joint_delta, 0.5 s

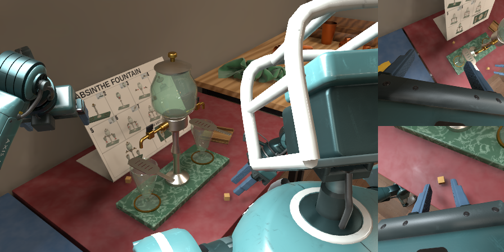R joints 75 58 -86 114 -89 47 -18, 457 -120 52, 23 60 -76, 93 -36 0, 40. L joints 86 62 -35 110 -96 104 29, 462 314 359, 64 -16 -75, -22 -98 1, 102. Torso joints 305. Base. Camera -212 293 709, 80 -32 -51, -38 -93 -1

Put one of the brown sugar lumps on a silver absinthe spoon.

R470447482464449468523500 B500500500
